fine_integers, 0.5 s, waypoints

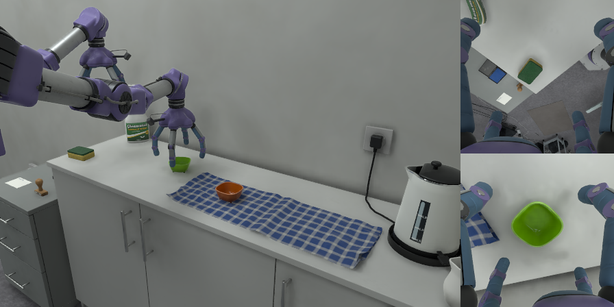R 776 -138 76, 1 0 -100, 95 32 1, 190, tips 0 -94 181, 88 0 181, 0 116 175, -88 0 182. L 753 194 274, 0 0 -100, -16 -99 0, 195, tips 0 110 179, 110 0 179, 0 -110 179, -110 0 179. Camera -331 -893 600, 84 41 -37, 44 -90 0
77630,-13847,7557,18316,25451,120,18983,0,-9375,18146,8805,-32,18149,-4,11568,17542,-8804,7,18161,75307,19377,27363,-31286,2503,39,19540,0,10977,17882,10986,0,17877,-2,-10984,17878,-10985,1,17878

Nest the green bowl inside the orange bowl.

77636,-13855,7581,18317,25450,119,19540,0,-11033,17826,10953,-32,17885,-4,10969,17890,-10952,7,17897,75307,19381,27360,-31285,2503,38,19540,0,10979,17881,10987,0,17877,-2,-10987,17877,-10987,1,17877
